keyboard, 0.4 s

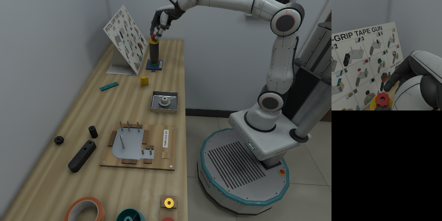R -57 435 1057, -44 88 -16, -41 -4 91, 22, tips 22 36 177, 22 97 178, 9 62 105, -14 57 94, -31 55 85. Base. Camera 1481, 1 70 71, 100 -2 0

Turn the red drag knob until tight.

> a27 w14 x8 thumb 0 1 0
